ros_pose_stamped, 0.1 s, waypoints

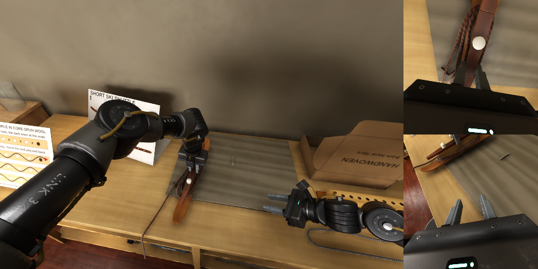R 394 -280 910, 52 59 -62, 75 -66 0, 40. L 587 -23 881, 3 -1 -100, -39 -92 0, 21. Base. Camera 133 -8 1522, 72 -8 -69, -10 -99 0
right_pose: {position: {x: 0.3937, y: -0.2801, z: 0.9100}, orientation: {x: -0.818, y: -0.372, z: -0.399, w: 0.181}}
right_gripper: {position: 0.0405}
left_pose: {position: {x: 0.5867, y: -0.0231, z: 0.8808}, orientation: {x: 0.980, y: -0.198, z: 0.017, w: 0.002}}
left_gripper: {position: 0.0208}
base: {forward: 0.0000, left: 0.0000, turn_left: 0.000}

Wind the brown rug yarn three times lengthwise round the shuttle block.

right_pose: {position: {x: 0.3936, y: -0.2803, z: 0.9101}, orientation: {x: -0.816, y: -0.372, z: -0.402, w: 0.183}}
left_pose: {position: {x: 0.5905, y: -0.0332, z: 0.8663}, orientation: {x: 0.978, y: -0.207, z: 0.002, w: 0.000}}
left_gripper: {position: 0.0002}
